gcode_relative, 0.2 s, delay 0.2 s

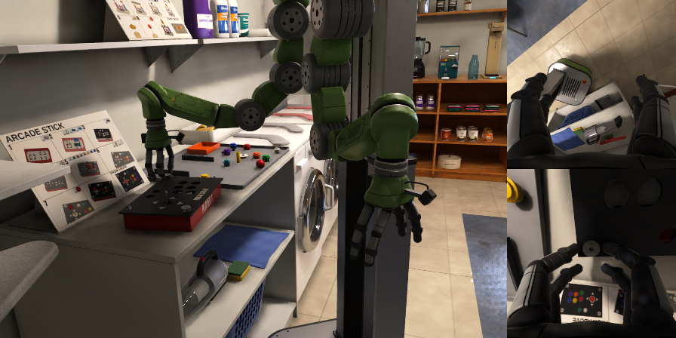R 512 -230 73, 0 0 -100, 41 91 0, 32, tips 18 -24 147, 18 24 147, -18 23 146, -18 -23 146. L 86 439 75, 0 0 -100, 92 39 0, 126, tips 18 74 147, 18 -74 147, -18 -74 147, -18 74 147. Base. Camera 498 1123 477, -20 -93 -29, -97 23 -5

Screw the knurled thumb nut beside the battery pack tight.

T1 G91 G1 X-2.2 Y6.8 Z-0.1 A0.1 B0.1 C24.2 S32.6
